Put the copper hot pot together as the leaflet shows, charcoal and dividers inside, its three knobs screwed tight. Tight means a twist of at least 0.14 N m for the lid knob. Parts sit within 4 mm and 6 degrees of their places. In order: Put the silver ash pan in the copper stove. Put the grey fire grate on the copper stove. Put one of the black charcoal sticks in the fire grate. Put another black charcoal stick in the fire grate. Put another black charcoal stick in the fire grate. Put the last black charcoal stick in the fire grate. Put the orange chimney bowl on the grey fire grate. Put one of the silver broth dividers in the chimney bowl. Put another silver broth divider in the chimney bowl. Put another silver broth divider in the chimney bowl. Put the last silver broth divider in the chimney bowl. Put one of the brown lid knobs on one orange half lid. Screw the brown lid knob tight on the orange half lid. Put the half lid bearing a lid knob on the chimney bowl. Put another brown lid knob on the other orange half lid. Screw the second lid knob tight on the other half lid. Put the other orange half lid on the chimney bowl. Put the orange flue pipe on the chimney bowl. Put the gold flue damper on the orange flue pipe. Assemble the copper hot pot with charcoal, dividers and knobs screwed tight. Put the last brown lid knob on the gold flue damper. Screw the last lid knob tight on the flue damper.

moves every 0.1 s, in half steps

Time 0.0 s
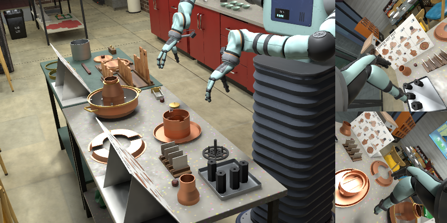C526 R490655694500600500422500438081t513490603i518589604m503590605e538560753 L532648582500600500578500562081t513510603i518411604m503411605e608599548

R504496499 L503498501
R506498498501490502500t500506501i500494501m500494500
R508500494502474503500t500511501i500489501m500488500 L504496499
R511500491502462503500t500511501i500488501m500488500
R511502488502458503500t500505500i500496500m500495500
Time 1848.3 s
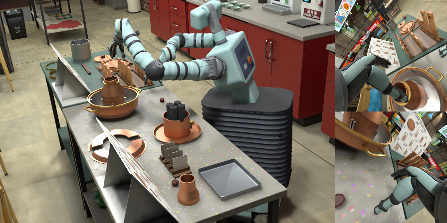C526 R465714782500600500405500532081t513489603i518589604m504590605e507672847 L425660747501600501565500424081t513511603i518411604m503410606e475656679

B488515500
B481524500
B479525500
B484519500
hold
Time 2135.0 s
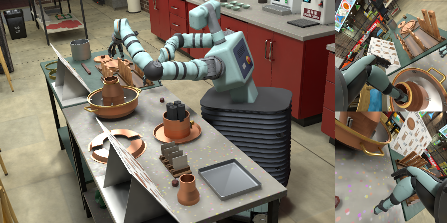C526 R463715784500600500405500532081t513489603i518589604m504590605e506672848 L424661748501600501565500424081t513511603i518411604m503410606e474656679

hold
hold
hold
hold
hold
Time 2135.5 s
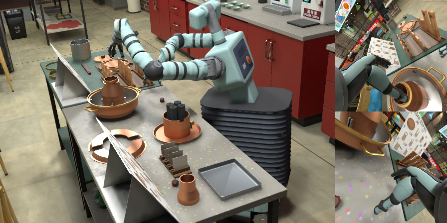C526 R463715784500600500405500532081t513489603i518589604m504590605e506672848 L424661748501600500565500424081t513511603i518411604m503410606e474656679

hold
hold
hold
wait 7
B499501500
B493507500
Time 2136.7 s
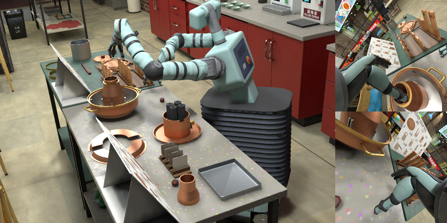C526 R463715783500600500405500532081t513489603i518589604m504590605e506672848 L424661748501600501565500424081t513511603i518411604m503410606e474656679

B483516500
B474523500
B473525500
B480519500
hold
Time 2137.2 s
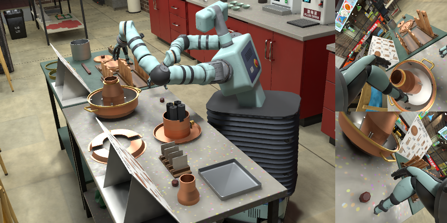C526 R471714767499600501405499532081t513489603i518589604m504590605e512672834 L432660731500600502565501424081t513511603i518411604m503410606e480656665

hold
hold
hold
hold
hold
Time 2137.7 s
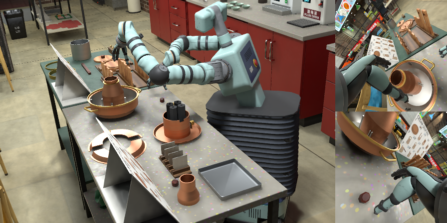C526 R470715769500600500405500532081t513489603i518589604m504590605e512672834 L431661733500600501565500424081t513511603i518411604m503410606e480656665

hold
hold
hold
hold
hold
